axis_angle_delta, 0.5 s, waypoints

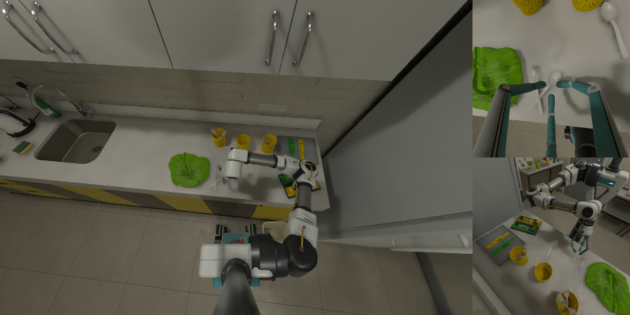R 452 68 81, 32 21 -92, -60 -71 -37, 26, tips 0 -20 200, 17 10 199, -17 10 199. Base. Camera 63 -8 1005, 48 0 -88, 0 -100 0

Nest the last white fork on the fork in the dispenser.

position: 0.6 7.0 -2.6; rotation: -0.30 0.76 -0.58 30.6; gripper: 2.6; thumb: 0.0 0.0 0.0; index: -0.1 0.0 0.0; middle: 0.1 -0.1 0.0
base: 0.1 0.0 0.0
